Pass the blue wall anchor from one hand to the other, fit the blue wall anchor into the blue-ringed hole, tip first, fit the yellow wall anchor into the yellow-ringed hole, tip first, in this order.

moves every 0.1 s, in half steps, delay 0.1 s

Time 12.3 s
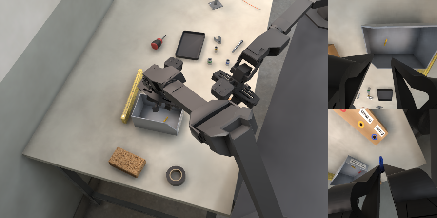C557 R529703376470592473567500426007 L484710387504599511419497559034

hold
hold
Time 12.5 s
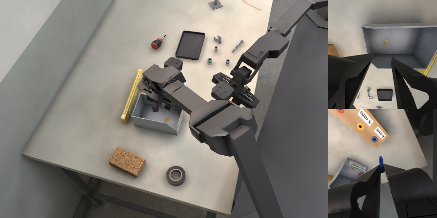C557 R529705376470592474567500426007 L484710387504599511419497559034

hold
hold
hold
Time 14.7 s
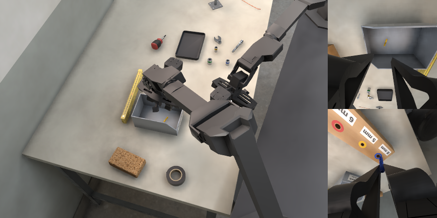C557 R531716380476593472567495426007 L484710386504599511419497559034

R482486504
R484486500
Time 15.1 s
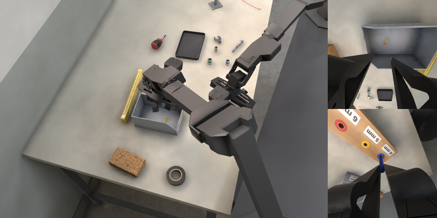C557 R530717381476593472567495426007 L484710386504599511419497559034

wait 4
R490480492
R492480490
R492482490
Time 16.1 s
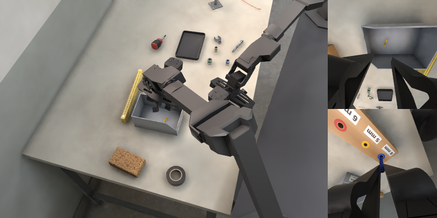C557 R530717381476593472567495426007 L484710386504599511419497559034

R492484490
hold
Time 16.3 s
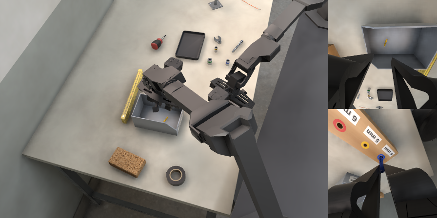C557 R530718381476593472567495426007 L484710386504599511419497559034

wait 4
R490486492
R490492494
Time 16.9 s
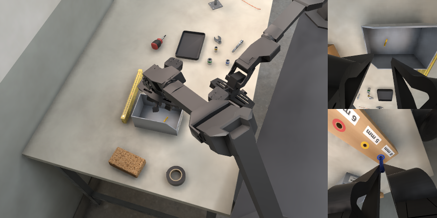C557 R530718381476593472567495426007 L484710386504599511419497559034

R488498494
R488498492
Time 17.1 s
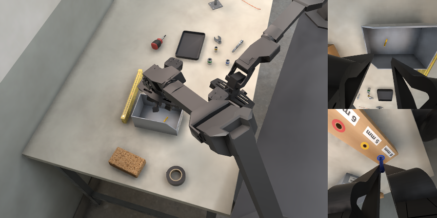C557 R530719381476593472567495426007 L484710386504599511419497559034

R488498494
R488496492
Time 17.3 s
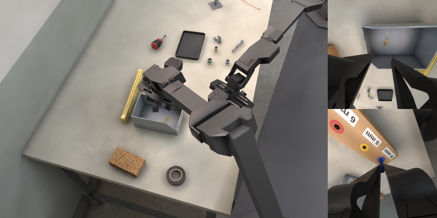C557 R530721381476593472567495426007 L484710386504599510419497559034

R488492494
R490490494
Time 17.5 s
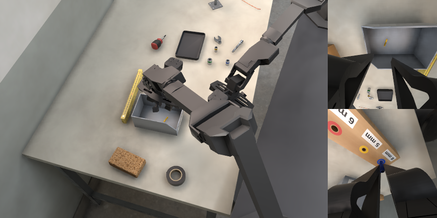C557 R530722381476593472567495426007 L484710386505599510419497559034

R490490494
hold
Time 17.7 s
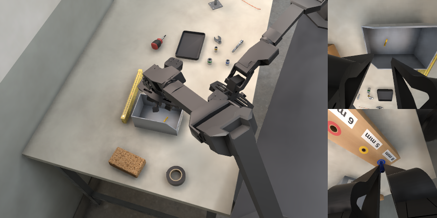C557 R530722381476593472567495426007 L484710386505599510419497559034

hold
R494486496
R492482496498500502513
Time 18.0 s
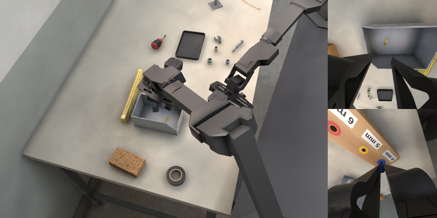C557 R529722381475593472567495426007 L484710386505599510419497559034

hold
hold
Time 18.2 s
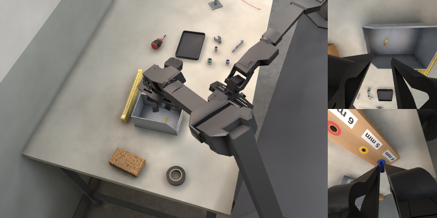C557 R529722381476593472567495426019 L484710386505599510419497559034

hold
R490472494
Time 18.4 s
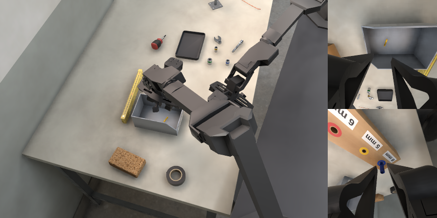C557 R530722381476593472567495426020 L484710386505599510419497559034

R488436492496500506500
R486392492494502508504
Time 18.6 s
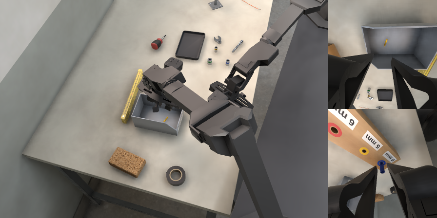C557 R530722381476593472567495426020 L484710386505599510419497559034

R490354496492502510500
R494320500490502512503
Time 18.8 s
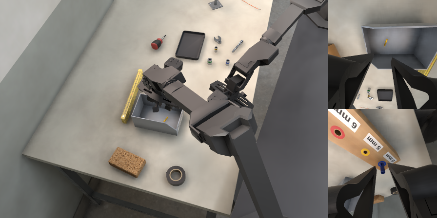C557 R531720382478594474567495426024 L484710386505599510419497559034

R496316502
R500346506
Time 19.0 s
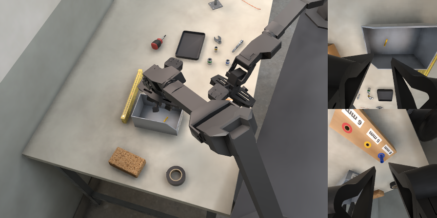C557 R530711382476593473567495426026 L484710386505599510419497559034

R500388506
R496416504
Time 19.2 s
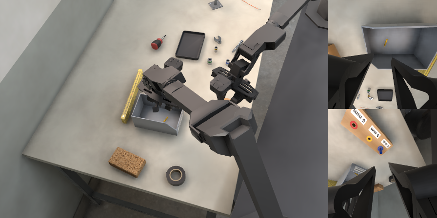C557 R531704382476593472567495426026 L484710386505599510419497559034

hold
hold
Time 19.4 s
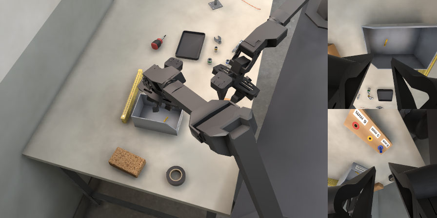C557 R531703383476593472567495426026 L484710386505599510419497559034

L498502506502504504483
L498518508500506508500
L498548510500510514500
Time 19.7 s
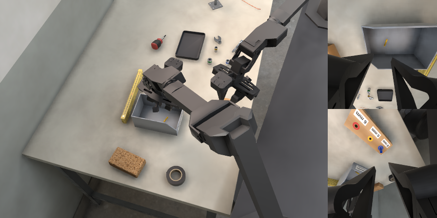C557 R531703383476593472567495426026 L484710386504599510420497559034

L500572512500510516500
L500578516500508514500
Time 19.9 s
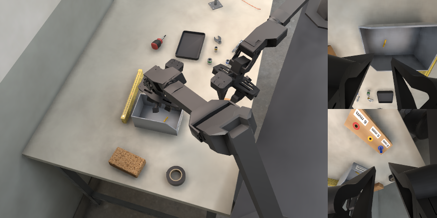C557 R532703383476593472567495426026 L483713387502599510421495561034

L500570520
L498552518
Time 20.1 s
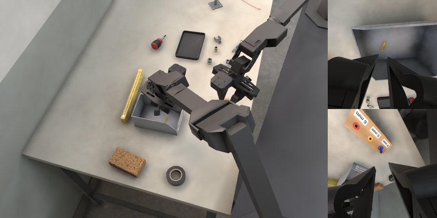C557 R532703383476593472567495426026 L483719388498600510423492563017

L498534516
L496512518
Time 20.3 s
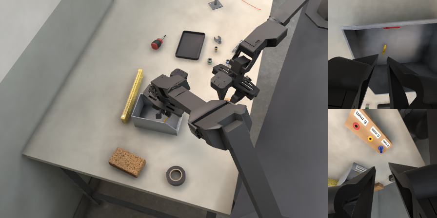C557 R532703383476593472567495426026 L484726388497600508423493564017

L496498516
hold
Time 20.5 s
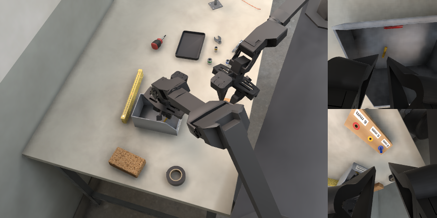C557 R532703383476593472567495426026 L484728388497600508423493564017

hold
hold
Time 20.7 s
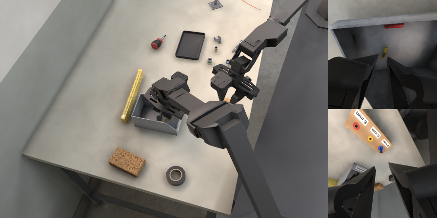C557 R532703383476593472567495426026 L484729389497600508423493564017

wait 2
L494492516
L494500516
L494502518
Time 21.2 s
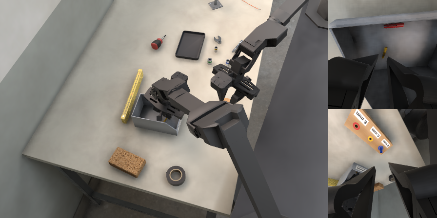C557 R532703383476593472567495426026 L484729389497600508423493564017

L494500516
hold
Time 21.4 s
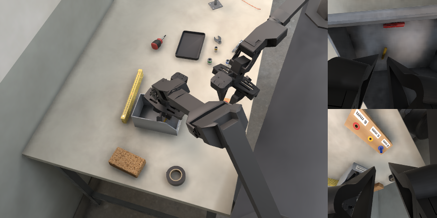C557 R532703383476593472567495426026 L484731389497600508423493564017

L496490514506500502483
hold
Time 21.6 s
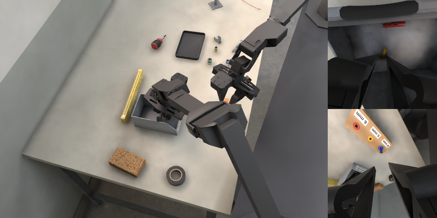C557 R532703383476593472567495426026 L484731389497600508423493564015

hold
hold
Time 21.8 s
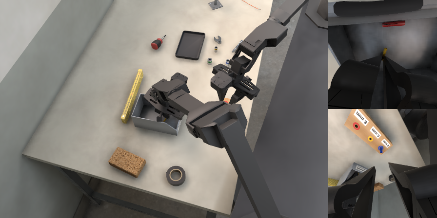C557 R532703383476593472567495426026 L483731390497600509423492564004

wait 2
L492456508506502504500
L490422506508502504500
L490384502
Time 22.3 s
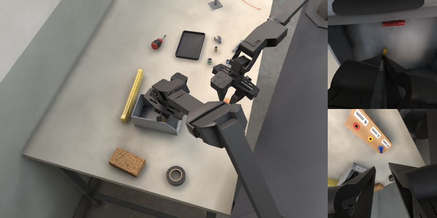C557 R532703383476593472567495426026 L484731389497600509423492564004

L488342500
L492310502512500506500
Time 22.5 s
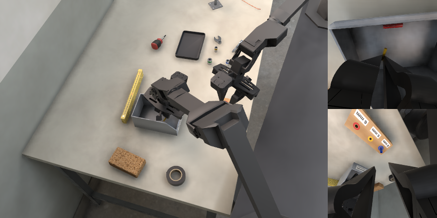C557 R532703383476593472567495426026 L484727388498600508424493564004

L498300504512494504500
L504324506518466492500
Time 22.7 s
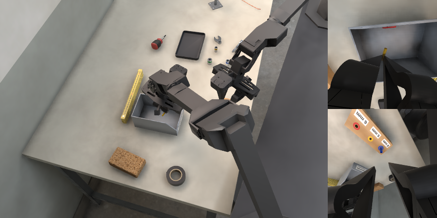C557 R532703383476593472567495426026 L483716388498600508424493564004

L506356512525434477500
L510390512527410463500
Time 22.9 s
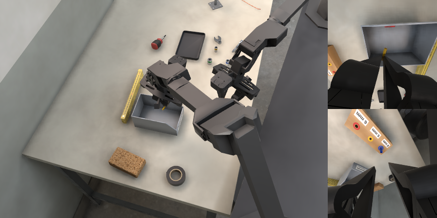C557 R532703383476593472567495426026 L485706387500600510418494557004

L512408510525400455500
L516414512521396450500
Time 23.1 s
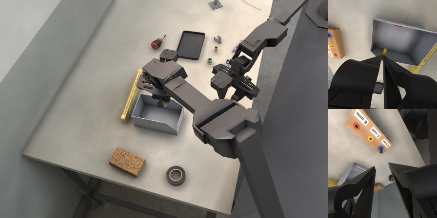C557 R532703383476593472567495426026 L486701388510598517404505527004

R490434498492500510500 L520414512517396448500
R486424502490498512500 L522416514515398444500
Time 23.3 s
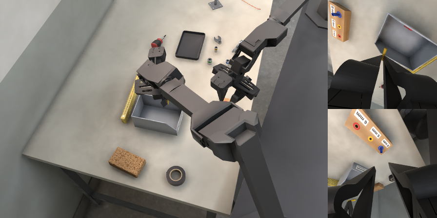C557 R532703383476593472567495426026 L488698389518595524402519499004

R482410510488494514500 L524416517513400444500
R471382523482488520500 L522416516511400440500
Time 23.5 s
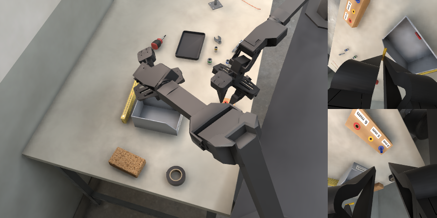C557 R531702383476593471568495427026 L490696389526592531410535472004

R461356541477482526500 L522416516507402440500
R451332557473478531500 L522418514505404436500
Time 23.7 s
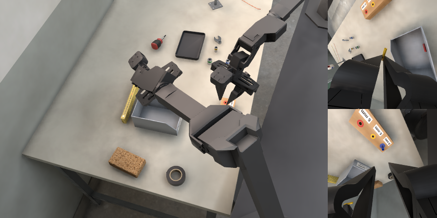C557 R530699385475592469571495429026 L492693390530588537423545455004

R447318567471478535500 L522418512503406434500
R446310573471478539500 L522418512501406432500
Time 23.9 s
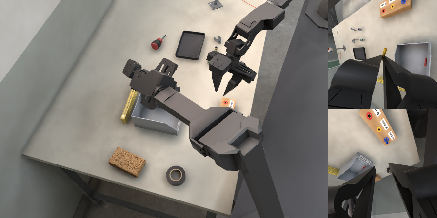C557 R527691389472588462576496435026 L494691391535583544447556436004

R446308573473480541500 L520418514500408430500
R448306575475482545500 L522418514500410426500
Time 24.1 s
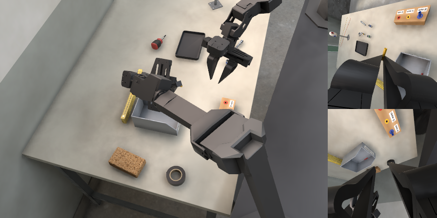C557 R522678396467582453581499442026 L496687392539575553486562423004

R446312573477484548500 L520420512500414424500
R441344561479486546500 L520420512498416422500
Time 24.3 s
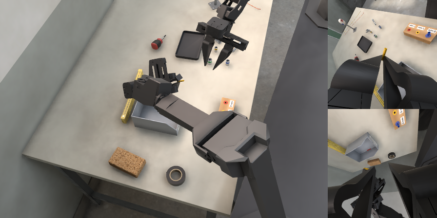C557 R517668401462576447584505446026 L498684393541568561518560422004

R433386545483488540500 L520422512498420420500
R438428513487494532500 L522422512498424422500
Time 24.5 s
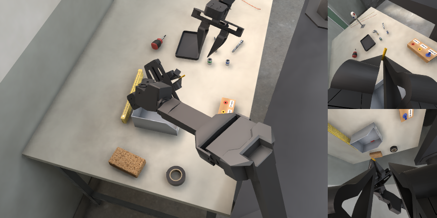C557 R513662405458571443586511450026 L500681394541561568548549427004

R446462487 L522426512500432426500
R461498473 L518432510501448442500
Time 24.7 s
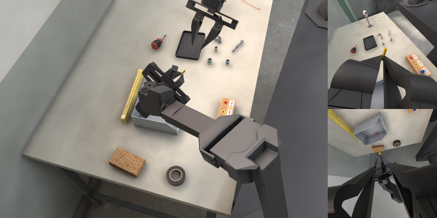C557 R509658406454567441585515450026 L501679394540556573566538435004

R475506471 L514440508503464460500
R486494478 L510448504504480478500
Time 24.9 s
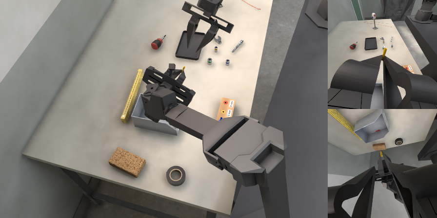C557 R506660404453566441585516450026 L502677395538550578580524445004

L506454502
R494478492
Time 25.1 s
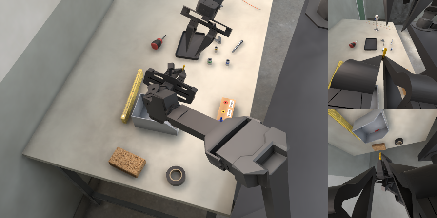C557 R506662402453566441585516450026 L503676395537548579585517450004

hold
L502460502508498504500
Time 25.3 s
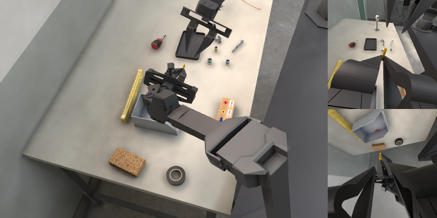C557 R506662402453566441585516450026 L503676395537548579585516450004

hold
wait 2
R484490486494496494500
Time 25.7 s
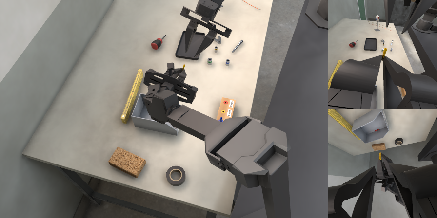C557 R506662402453566441585516450026 L503676395537548580585516451004

R476504479492492486500
R474516477492492486500
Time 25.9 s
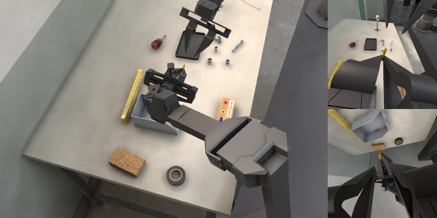C557 R505662401455566440586514451026 L503676395537548580585516451004

R476514481
R482504486
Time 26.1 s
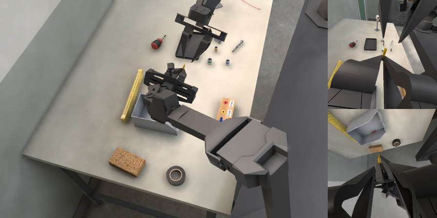C557 R503665399460568438588509453026 L503676395537548580585516451004

R486494488496500502500
R492486490
